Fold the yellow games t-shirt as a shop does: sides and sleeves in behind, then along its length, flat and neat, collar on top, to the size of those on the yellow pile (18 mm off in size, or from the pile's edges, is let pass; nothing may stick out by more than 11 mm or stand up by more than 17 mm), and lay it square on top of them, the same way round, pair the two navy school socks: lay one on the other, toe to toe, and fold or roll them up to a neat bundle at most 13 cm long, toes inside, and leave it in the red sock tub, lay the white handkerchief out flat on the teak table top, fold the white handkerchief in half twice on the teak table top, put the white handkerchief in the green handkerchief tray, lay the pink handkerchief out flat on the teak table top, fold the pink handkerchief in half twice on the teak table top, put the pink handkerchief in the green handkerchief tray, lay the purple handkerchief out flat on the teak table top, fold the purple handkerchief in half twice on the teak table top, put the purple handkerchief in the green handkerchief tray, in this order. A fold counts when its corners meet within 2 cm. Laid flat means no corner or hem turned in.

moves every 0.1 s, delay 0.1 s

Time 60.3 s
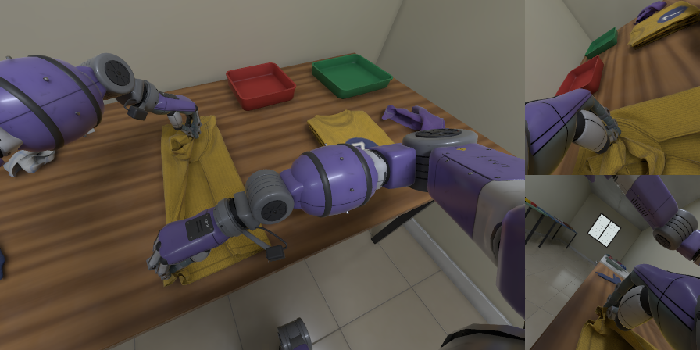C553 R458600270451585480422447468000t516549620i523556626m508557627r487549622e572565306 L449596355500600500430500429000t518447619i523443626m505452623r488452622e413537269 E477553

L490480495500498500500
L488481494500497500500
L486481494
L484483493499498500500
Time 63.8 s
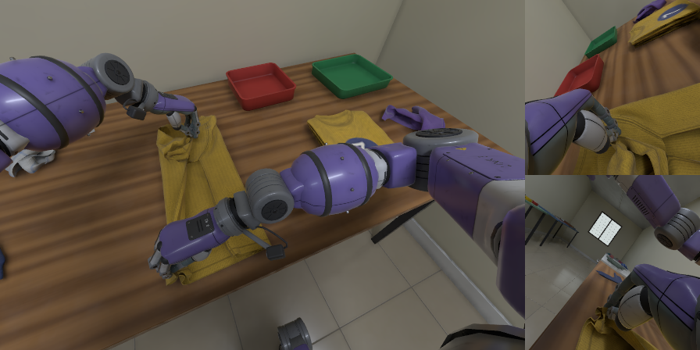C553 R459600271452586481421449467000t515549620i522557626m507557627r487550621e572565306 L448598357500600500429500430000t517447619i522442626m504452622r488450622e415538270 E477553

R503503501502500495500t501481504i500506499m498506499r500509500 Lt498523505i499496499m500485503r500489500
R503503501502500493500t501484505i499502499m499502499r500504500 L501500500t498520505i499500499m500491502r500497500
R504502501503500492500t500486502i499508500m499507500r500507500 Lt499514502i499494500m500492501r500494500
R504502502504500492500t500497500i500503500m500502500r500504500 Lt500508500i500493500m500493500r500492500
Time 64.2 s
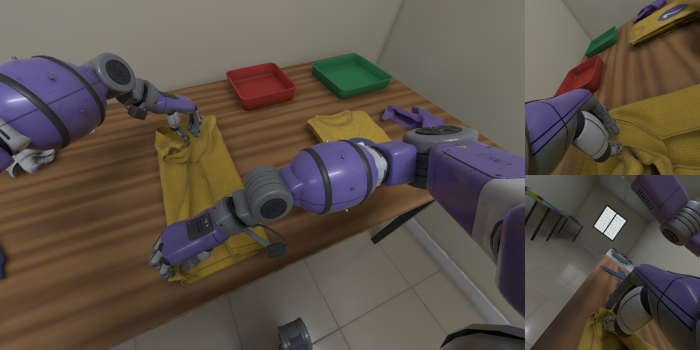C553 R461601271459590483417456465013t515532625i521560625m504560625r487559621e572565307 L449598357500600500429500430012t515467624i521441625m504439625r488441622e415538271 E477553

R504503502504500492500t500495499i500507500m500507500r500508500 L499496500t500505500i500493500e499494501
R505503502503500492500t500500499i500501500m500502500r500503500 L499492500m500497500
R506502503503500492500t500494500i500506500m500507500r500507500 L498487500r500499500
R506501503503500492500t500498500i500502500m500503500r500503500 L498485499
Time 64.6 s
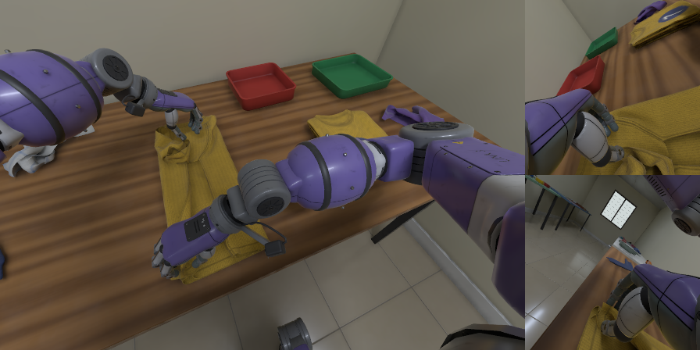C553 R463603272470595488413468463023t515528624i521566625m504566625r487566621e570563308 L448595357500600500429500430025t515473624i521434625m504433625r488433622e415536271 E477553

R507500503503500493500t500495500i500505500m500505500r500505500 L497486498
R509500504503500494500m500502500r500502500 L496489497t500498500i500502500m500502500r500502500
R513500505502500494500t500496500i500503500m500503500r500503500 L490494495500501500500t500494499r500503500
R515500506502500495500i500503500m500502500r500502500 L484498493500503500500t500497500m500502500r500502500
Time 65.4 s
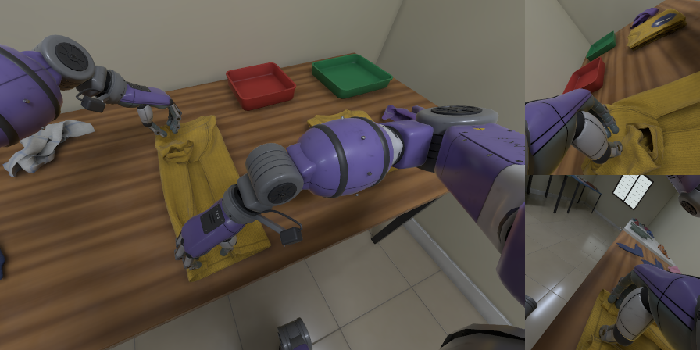C553 R475603277488599495408487462037t515521624i521573625m504573625r487574622e573557310 L436589351500600500426500433008t516462622i521440624m504438624r488437622e407534265 E477553

R516500507502500495500m500501500r500501500 L476504488499503500500t499506502i500498501m500500501
R514499506502500495500 L480509490499504500500t500495499i500503500m500502500
R511497505501500499500 L485513493500504500500t501485494i499509497m500505498
R510496505499500503500 L490516495500503500500t500505502i500499501m500500501
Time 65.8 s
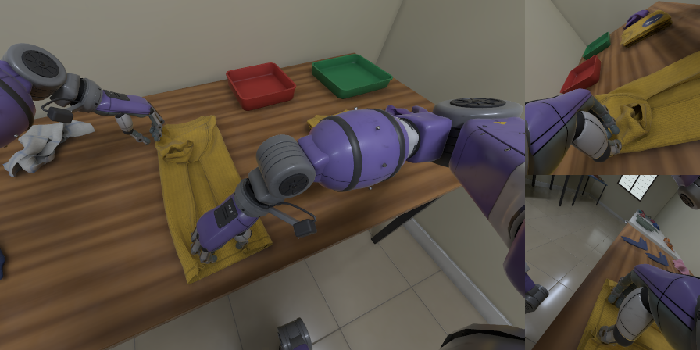C553 R482603280494600498408494462039t515520624i521574625m504574625r487575622e577554309 L426592346500600500422500437006t515461622i521441625m504439625r488438622e402535261 E477553

R510494504498500504500 L497517499500502500500t499510503m500498501
R510490504498500505500 L503517502
R508488503498500505500 L508514505
R507487503498500505500e515488495 L512511506
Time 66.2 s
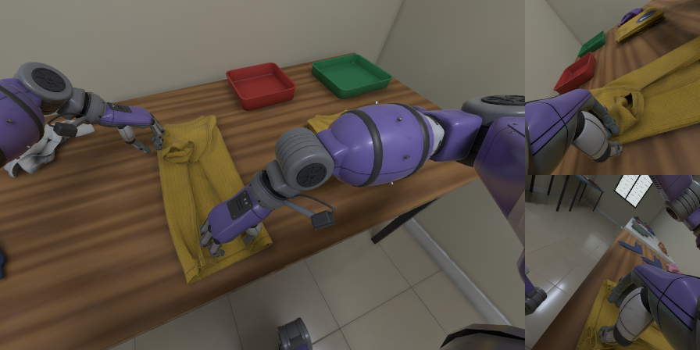C553 R486599282487599495408487462039t515520624i521574625m504574625r487575622e585551307 L425599346500600500421500439013t515467624i521439626m504439625r488438622e403540261 E477553

R505489503498500503500 L514506507500499500500
R505492503499501501500 L515502509500498500500
R504494503499502500500 L517500511500497500500e510496509
R504494504499502500500 L519500511500497500500
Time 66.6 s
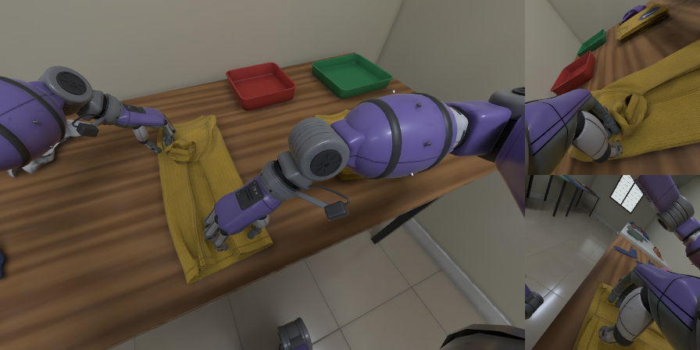C553 R488595283484598493409482463039t515520624i521574625m504574625r487575622e590547305 L431601349500600500422500438014t515467624i521439626m504438625r488438622e407541264 E477553

R505494504500502500500 L521500512
R505493504500503499500 L523501514500498500500
R505493504499503499500 L523500514500497500500
R506492504499502500500 L524500514
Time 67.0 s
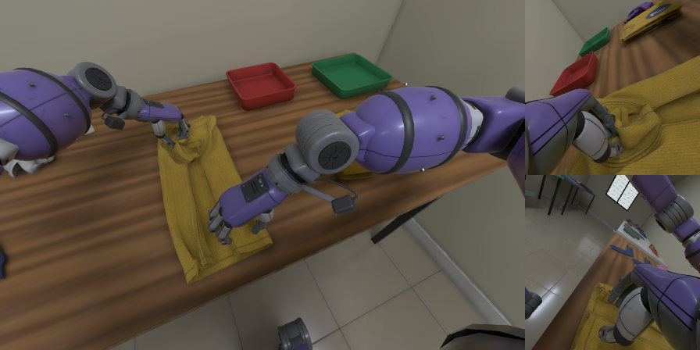C553 R490592285484599493407483467039t515520624i521574625m504574625r487575622e592545304 L441601355500600500424500435014t515467624i521439626m504438625r488438622e413541269 E477553

R506492504500502500500 L524500514501498500500
R506492505500503500500 L523500514501497501500
R506492505499503500500 L520500513
R506492505499503500500 L519500512500498500500
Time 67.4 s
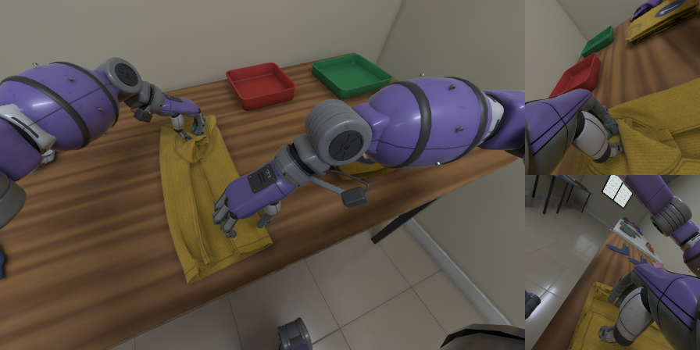C553 R492589286484598493406482470039t515520624i521574625m504574625r487575622e595542302 L451601360500600500427500432014t515467624i521439626m504438625r488438622e421541274 E477553

R506492504500502500500 L517501510500497500500
R505492504500502500500 L514500508
R505492504500503499500 L511497506500498500500
R505492504499503499500 L509493506
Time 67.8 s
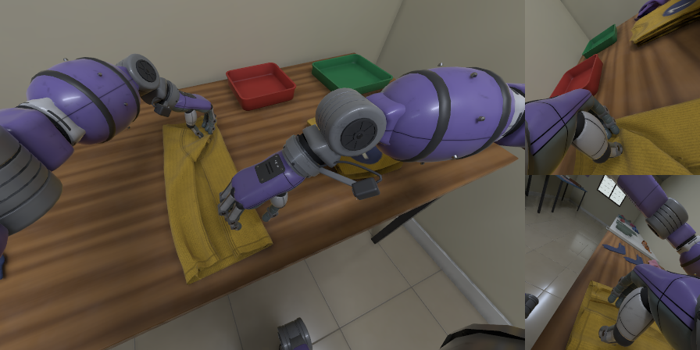C553 R495585288484598494405482474039t515520624i521574625m504574625r487575622e598540300 L457601364500600500429500430014t515467624i521439626m504438625r488438622e429541277 E477553

R505493504499502500500 L508487505500498500500
R505494504500502500500 L507483505e503487502
R504494503500502500500 L506480504501499500500
R504495503 L505479503500499500500
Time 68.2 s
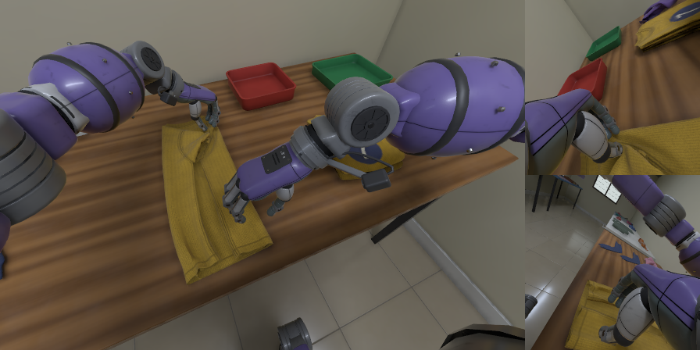C553 R497582290484598493404483477039t515520624i521574625m504574625r487575622e601538298 L461596366500600500430500428014t515467624i521439626m504438625r488438622e432538279 E477553

R502497502500501500500 L502487501500499500500
hold
hold
L500500500
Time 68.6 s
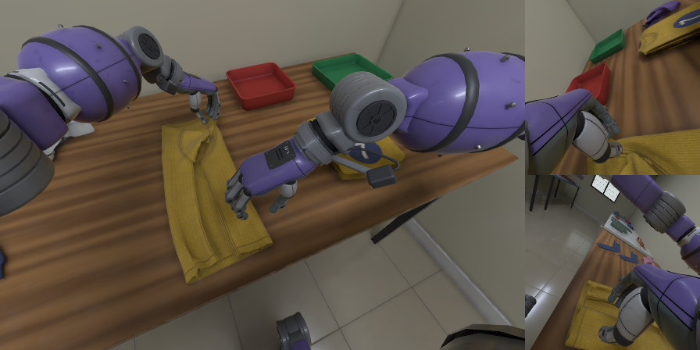C553 R498581291484598494404483479039t515520624i521574625m504574625r487575622e602537297 L461591367500600500431500428014t515467624i521439626m504438625r488438622e432534279 E477553

B499500500
B491500500
B477500500
R501499498500500500500 B462499500
R502498496 B450498500
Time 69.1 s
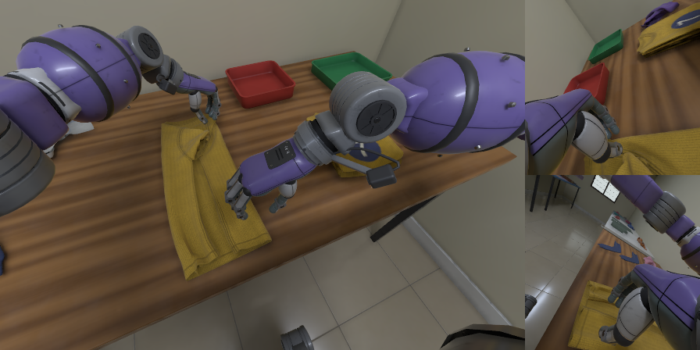C554 R498581290484598493404483479039t515520624i521574625m504574625r487575622e602537296 L462591367500600500431500428014t515467624i521439626m504438625r488438622e432534278 E477553

B444498500
B442498499
B448499499
B458499500
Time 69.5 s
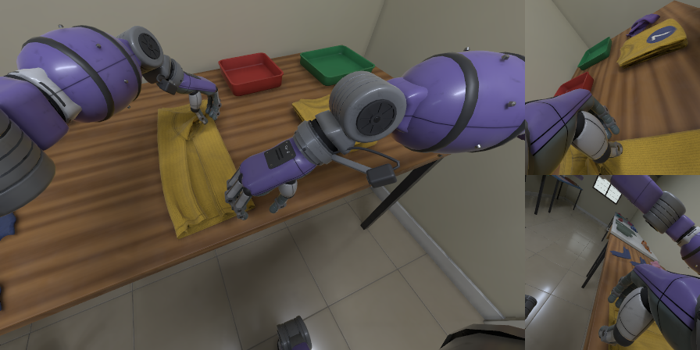C553 R497581291484598493404483479039t515520624i521574625m504574625r487575622e602537297 L462591367500600500431500428014t515467624i521439626m504438625r488438622e432534279 E477553

B472499500
B488500500
hold
hold
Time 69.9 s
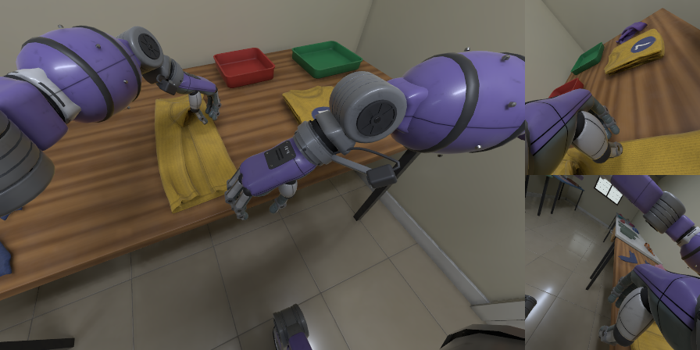C553 R497581291484598494404483479039t515520624i521574625m504574625r487575622e601537298 L461590367500600501431500428014t515467624i521439626m504438625r488438622e431534280 E477553

hold
hold
hold
hold
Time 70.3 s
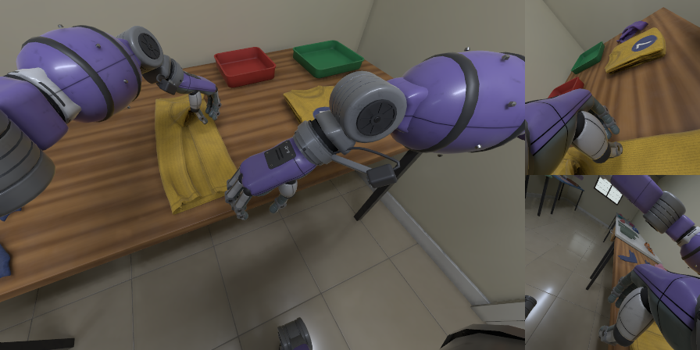C553 R498581291484598493404483479039t515520624i521574625m504574625r487575622e602537297 L461591367500600500431500428014t515467624i521439626m504438625r488438622e432534279 E477553

hold
hold
R500500505500503500500t500499500i500501500 L496499492500498500500t500502500i500498500m500499500r500499500
R499500511500506499500m500501500r500501500 L492498483500495500500t500503500i500497500m500498500r500498500
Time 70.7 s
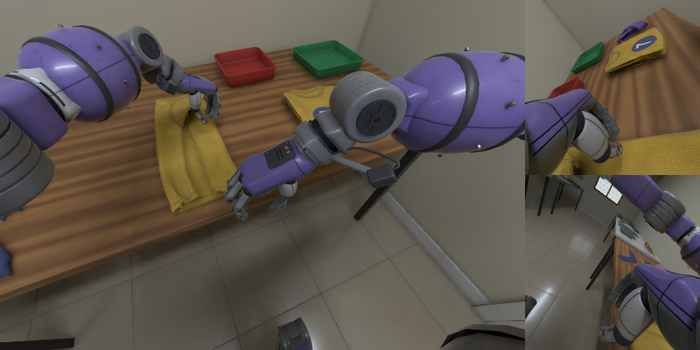C553 R498581291484598493404483479039t515520624i521574625m504574625r487575622e602537297 L461591367500600500431500428014t515467624i521439626m504438625r488438622e432534279 E477553

R498500514500508499500 L489497476501493500500m500498500r500497500
R498500516500509498500t500498500i500501500m500502500r500501500 L489496473501493499500t501502500i500498500m500498500
R498501518500510498500m500501500 L487496470500492499500t501503500i500497500m500497500r500497500
R497501519501511498500i500501500m500501500r500501500 L487497468500491499500
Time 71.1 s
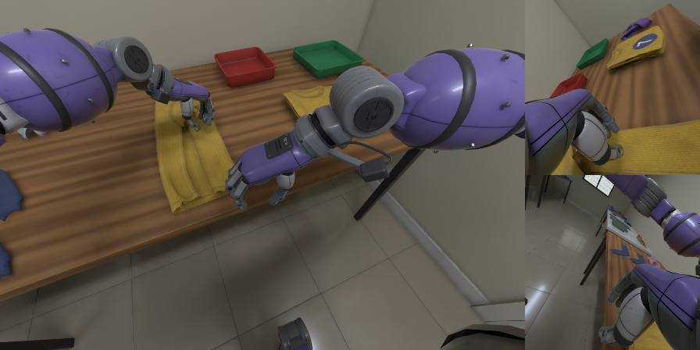C553 R497581296485599495402484489041t515519624i521575625m504575625r487576622e602537297 L458590358500600501438501422019t515470624i521436626m504436625r488435622e415530272 E477553

R496501521501513498500i500501500 L485497465500490499500t500504500i500496500m500496500r500496500e468478473
R496501521500514498500t500498500i500502500m500502500r500502500 L486497464500489499500t500502500i500498500m500498500r500498500
R496502522500515498500 L486497463500488499500t500505500i500495500m500495500r500495500
R495503521500516498500i500502500m500502500r500502500 L487499464500488499500t500502500i500498500m500498500r500498500
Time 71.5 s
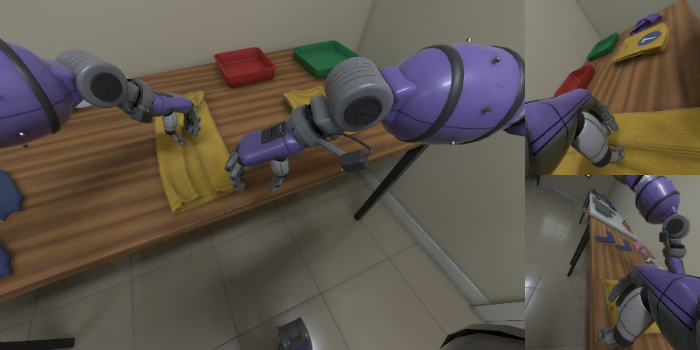C553 R496582305487599498401487508044t515517624i521576625m504577625r487577622e600537299 L451588344500600503450502413027t515474624i521432626m504432625r488432622e401522260 E477553

R494503521501517498500 L488499465500487499500t500506500i500494500m500494500r500494500
R494503520501517497500t500498500i500502500m500501500r500502500 L489499467500487500500t500502500i500498500m500498500r500498500
R494504518501517497500m500501500 L491499470500486500500t500507500i500494500m500494500r500494500
R493504516500517497500t500498500i500502500m500502500r500502500 L494500474500486499500t500502500i500499500m500498500r500499500
